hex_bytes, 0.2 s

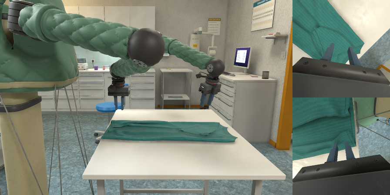R -148 301 1184, 0 100 9, -100 -1 6, 22. L 325 274 1169, -12 96 27, 87 -3 49, 44. Base. Camera 1228, 0 20 98, 100 0 0

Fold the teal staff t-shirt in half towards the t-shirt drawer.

7BF7AC7C07F985B81BD0591D8F37E08686FA6C29A9800800800
